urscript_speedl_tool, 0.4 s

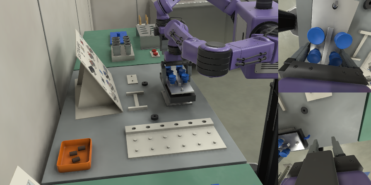R 97 449 1362, 0 100 0, -10 0 99, 46. L 132 506 1128, 1 100 0, -100 1 -10, 94. Base. Camera 595, -2 44 90, 100 5 0

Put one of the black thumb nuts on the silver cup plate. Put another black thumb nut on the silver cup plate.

speedl(in_tool([0.000, 0.000, 0.000, 0.00, 0.00, 0.00]), a=5) # right
rq_move(130) # right
speedl(in_tool([0.000, 0.001, -0.046, 0.00, 0.00, 0.00]), a=5) # left
rq_move(0) # left
set_base([0.000, 0.000, 0.000])
